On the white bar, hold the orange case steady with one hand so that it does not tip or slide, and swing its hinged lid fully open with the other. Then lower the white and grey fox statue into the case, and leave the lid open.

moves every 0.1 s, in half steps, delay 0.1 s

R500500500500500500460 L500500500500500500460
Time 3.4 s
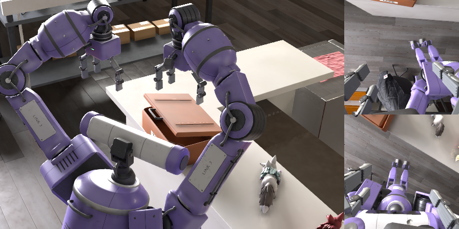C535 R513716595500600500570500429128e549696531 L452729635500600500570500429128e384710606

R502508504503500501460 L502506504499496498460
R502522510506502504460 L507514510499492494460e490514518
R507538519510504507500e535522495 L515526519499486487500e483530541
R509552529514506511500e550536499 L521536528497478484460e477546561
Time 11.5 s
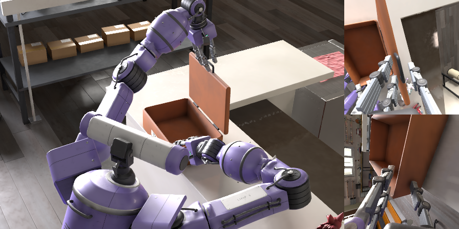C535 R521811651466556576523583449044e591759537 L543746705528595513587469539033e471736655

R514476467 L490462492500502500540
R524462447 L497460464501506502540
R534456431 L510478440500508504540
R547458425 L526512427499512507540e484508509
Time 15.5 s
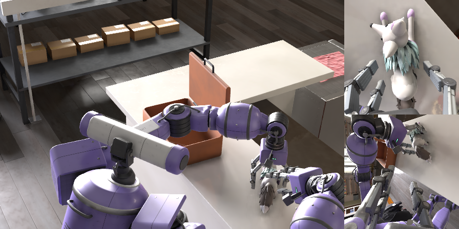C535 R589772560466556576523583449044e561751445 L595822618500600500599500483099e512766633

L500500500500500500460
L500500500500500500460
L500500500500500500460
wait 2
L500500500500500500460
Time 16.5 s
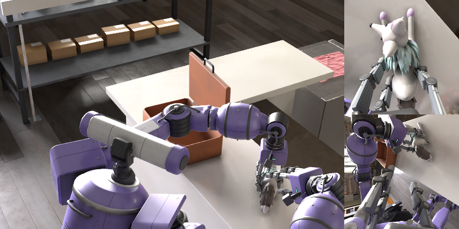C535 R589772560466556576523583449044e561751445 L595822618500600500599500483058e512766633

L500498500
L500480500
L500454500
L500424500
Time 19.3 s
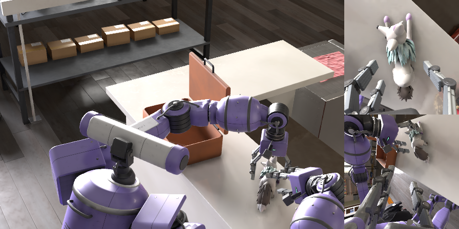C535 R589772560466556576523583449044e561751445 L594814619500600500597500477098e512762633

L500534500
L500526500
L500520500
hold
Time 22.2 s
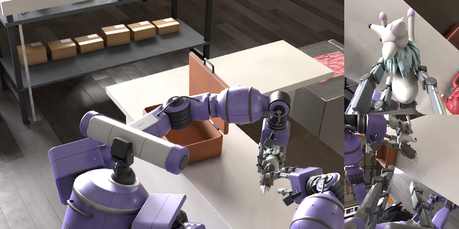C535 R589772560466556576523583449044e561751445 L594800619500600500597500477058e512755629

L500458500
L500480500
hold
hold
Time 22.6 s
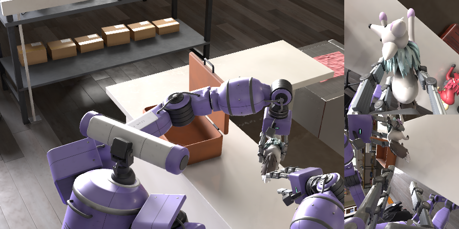C535 R589772560466556576523583449044e561751445 L594790619500600500597500477058e513750626

hold
L480498505500494500500
L456498509500486500500
L428496516500476500500
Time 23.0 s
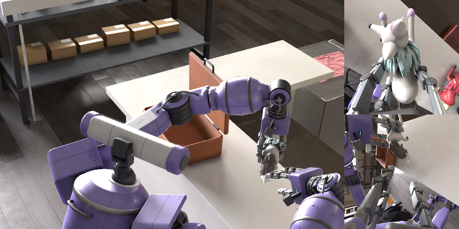C535 R589772560466556576523583449044e561751445 L590791620500600500598500482058e509750632

L407498519500470500500
L397498521498466501500e410486581
L396498522498466501500e407476570
L396496528499466503500e409482560
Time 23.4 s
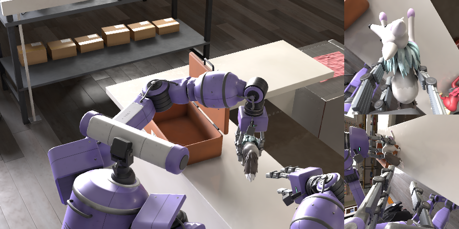C535 R589772560466556576523583449044e561751445 L572791624501600501600499503058e495748646

L399498538499468503500e408490553
L405496552499472503500
L412498563499476503500
L423498573499478503500
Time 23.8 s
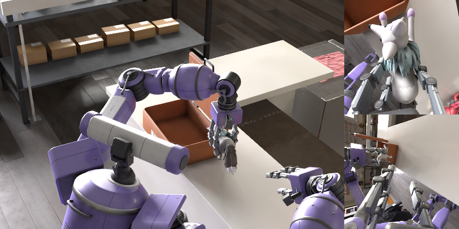C535 R589772560466556576523583449044e561751445 L551790633501600501597499525058e475746658

L432498582498482501500
L442498589500486500500
L447498595501490502500
L451496595501490502500e445500510
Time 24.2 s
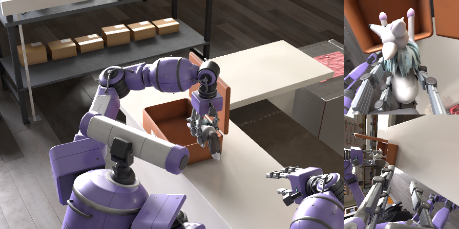C535 R589772560466556576523583449044e561751445 L537790652501600500593500537058e457748665

L453498594503490501500e448500506
L453498594503490501500e454502506
L451498595500490500500
L453496594502490499500
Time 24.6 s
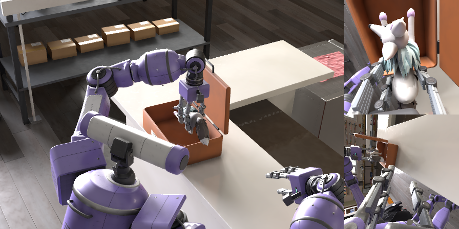C535 R589772560466556576523583449044e561751445 L526790673500600499590500544058e446749667

L452504592503490501500
L460522580503492501500
L468548563503494501500
L482576537
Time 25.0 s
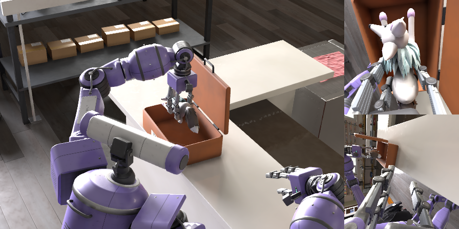C535 R589772560466556576523583449044e561751445 L517794692500600499587500549058e439751668

L494592511500498500500
L502586499e492526506
L501568497e493516503
L501548497
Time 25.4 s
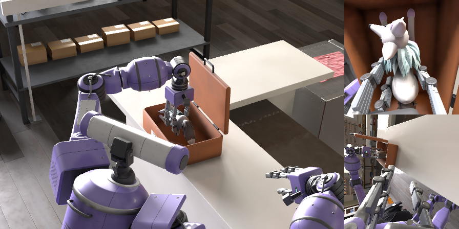C535 R589772560466556576523583449044e561751445 L516812695500600500586500550058e436758670

L499534498
L500528500
L499524498
L501512497
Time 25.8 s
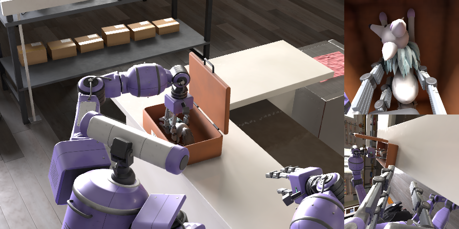C535 R589772560466556576523583449044e561751445 L515821695500600500586500551058e435761670

hold
L498502501
hold
L500504500500500500535
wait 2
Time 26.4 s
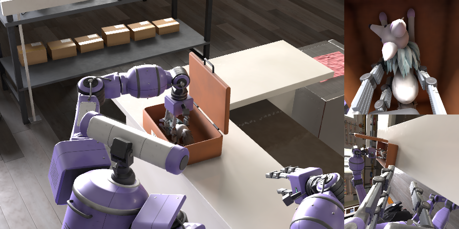C535 R589772560466556576523583449044e561751445 L516821694500600500586500550058e435761670

hold
hold
hold
L498496501
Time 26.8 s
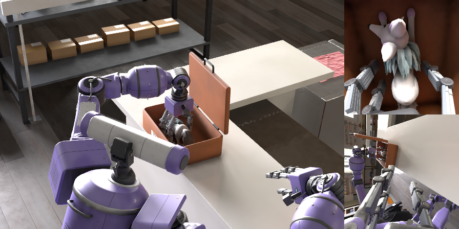C535 R589772560466556576523583449044e561751445 L516822694500600500586500550093e435761670

L501480502
L501458502
L500432500
L497414499
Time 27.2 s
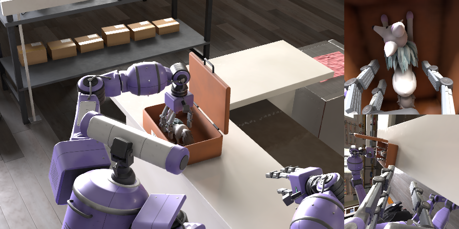C535 R589772560466556576523583449044e561751445 L516813695500600500586500550093e435758670

L488404497
L472406496
L449418495
L430434492
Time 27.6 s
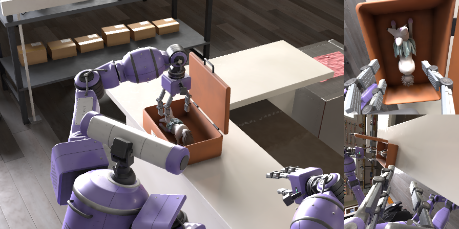C535 R589772560466556576523583449044e561751445 L511795694500600500586499550093e434753668

L419446491e433478484
L421454492e437478483
L439468493
L463480495
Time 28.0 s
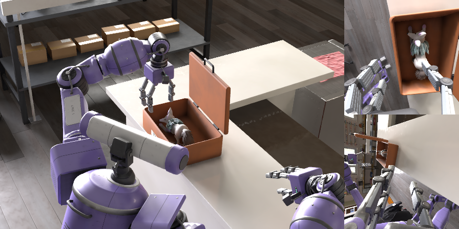C535 R589772560466556576523583449044e561751445 L493783692501600501586499550093e418748665

L481492498
L496496500
hold
hold
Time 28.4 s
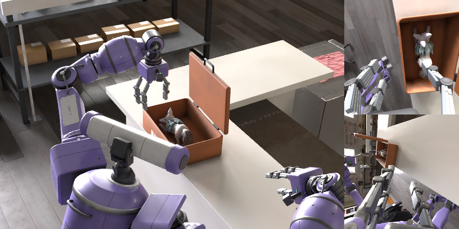C535 R589772560466556576523583449044e561751445 L491782692500600500586500550093e416747664

hold
hold
hold
hold
